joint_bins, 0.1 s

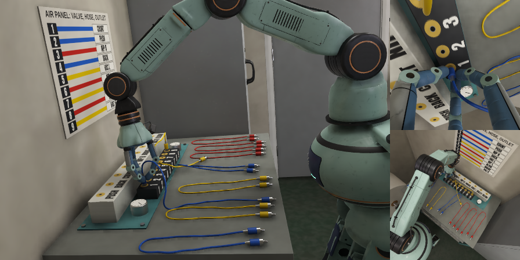R joints -11 52 74 9 58 -127, 568 150 913, -14 12 -98, -66 72 19, 10, tips 0 -20 144, 7 6 144, -8 6 144. Torso joints 322. Base. Camera 253 1000 1271, 18 -95 -26, -98 -16 -11

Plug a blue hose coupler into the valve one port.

128 126 127 128 130 128 14 128 128 128 128 128 128 128 127 128 128 128 128 128
